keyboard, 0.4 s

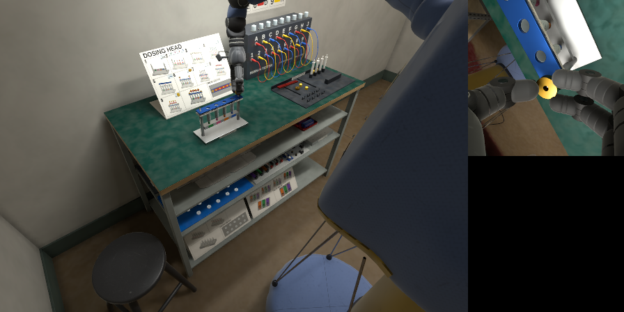R 16 523 944, 4 91 -40, -6 40 91, 12, tips 0 -19 159, 15 16 160, -15 15 160. Base. Camera 1474, 0 68 73, 100 1 0

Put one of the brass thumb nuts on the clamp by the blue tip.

> f4 w1 x1 thumb 0 -5 3 index 0 2 1 middle 0 1 1
